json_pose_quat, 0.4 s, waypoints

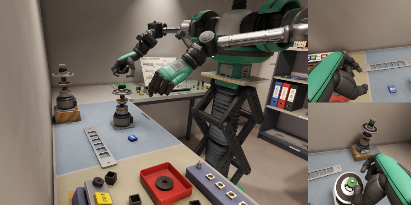R 517 -177 239, 22 27 -94, 76 -65 0, 20, tips 17 22 107, 17 72 108, 6 44 74, -10 40 66, -21 39 60. L 503 138 249, 13 -47 -87, -97 -26 0, 19, tips 15 -23 124, 15 -71 126, 6 -43 74, -10 -41 66, -21 -39 59. Base. Camera 798 660 408, -46 -83 -31, -88 47 5
{"right": {"position": [0.517, -0.177, 0.239], "rotation": [0.075, -0.893, -0.414, -0.159], "gripper": 0.020, "thumb": [0.017, 0.022, 0.107], "index": [0.017, 0.072, 0.108], "middle": [0.006, 0.044, 0.074], "ring": [-0.010, 0.040, 0.066], "little": [-0.021, 0.039, 0.060]}, "left": {"position": [0.503, 0.138, 0.249], "rotation": [0.151, 0.768, -0.589, 0.200], "gripper": 0.019, "thumb": [0.015, -0.023, 0.124], "index": [0.015, -0.071, 0.126], "middle": [0.006, -0.043, 0.074], "ring": [-0.010, -0.041, 0.066], "little": [-0.021, -0.039, 0.059]}, "base": [0.000, 0.000, 0.000]}

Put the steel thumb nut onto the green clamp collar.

{"right": {"rotation": [0.075, -0.893, -0.414, -0.158], "gripper": 0.056, "thumb": [0.019, -0.001, 0.124], "index": [0.018, 0.098, 0.125], "middle": [0.005, 0.070, 0.118]}, "left": {"thumb": [0.015, -0.022, 0.124], "index": [0.015, -0.069, 0.125], "ring": [-0.010, -0.041, 0.065]}}
